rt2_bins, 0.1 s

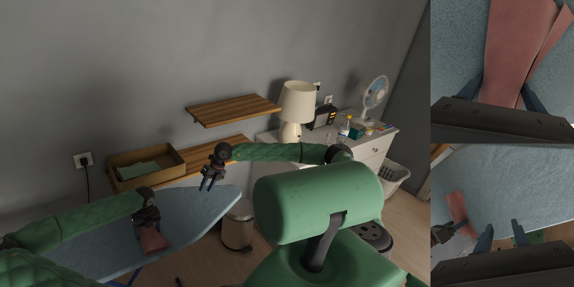R 753 -153 90, 0 43 -90, 0 -90 -43, 39. L 713 151 -5, 0 0 -100, 0 -100 0, 79. Base. Camera -119 344 975, 72 -45 -53, -50 -86 4

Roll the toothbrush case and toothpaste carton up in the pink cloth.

0 128 128 128 128 128 128 164 128 127 128 128 128 128 77 128 128 128
